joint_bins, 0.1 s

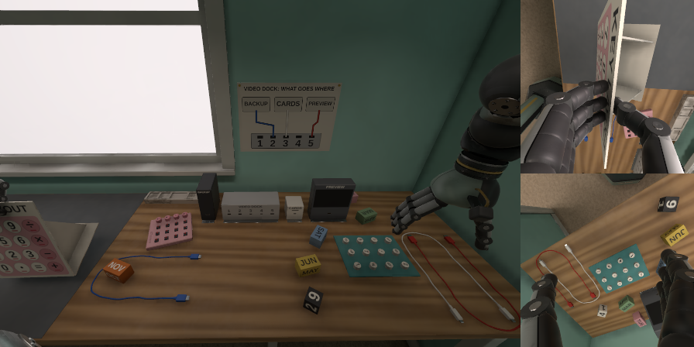R joints 137 22 -128 88 -75 43 57, 568 -180 1060, 0 0 -100, 0 100 0, 126, tips 0 -75 145, 23 74 147, 0 74 147, -23 74 147. L joints 2 129 -45 64 -68 54 -97, 233 801 1050, 4 0 -100, 91 41 3, 0, tips 0 10 144, 23 -7 146, 0 -7 146, -23 -7 146. Torso joints 642. Base. Head 24 31. Camera 136 39 1392, 78 34 -52, 40 -92 0

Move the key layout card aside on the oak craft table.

128 128 128 128 128 128 128 255 128 128 128 128 128 128 128 128 128 128 128 128 123 124 129 125 131 128 128 0 128 128 128 128 128 128 128 128 128 128 128 128 128 128 128 128 128 128
